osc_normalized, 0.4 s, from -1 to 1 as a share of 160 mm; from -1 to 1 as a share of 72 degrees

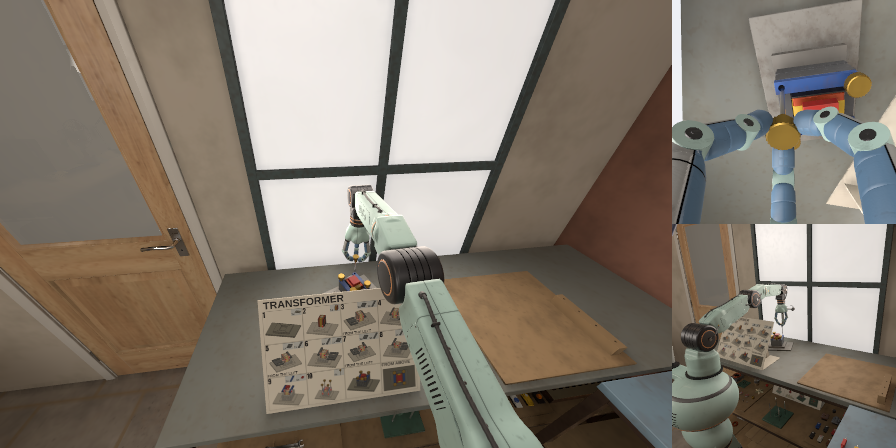R 697 38 171, -2 1 -100, -97 26 2, 19, tips 0 -18 146, 15 8 146, -15 8 146. Base. Camera 57 198 734, 84 -11 -53, -13 -99 0

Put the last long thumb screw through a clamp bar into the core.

[0.004, -0.003, -0.045, 0.003, -0.004, 0.000, 0.94, 0.000, 0.000, 0.000, 0.000, 0.000, 0.000, 0.000, 0.000, 0.000, 0.000, 0.000, 0.000]
